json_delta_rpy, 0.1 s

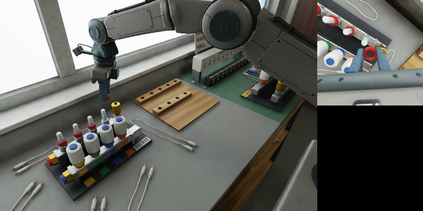R 748 207 190, 12 9 -99, 63 -78 0, 27. Base. Camera 189 502 571, 57 -58 -58, -71 -70 0

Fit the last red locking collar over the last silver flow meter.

{"arm": {"position": {"x": -0.3, "y": 4.1, "z": -7.6}, "rotation": {"roll": -0.3, "pitch": 0.1, "yaw": 0.6}, "grip": 0.22}}
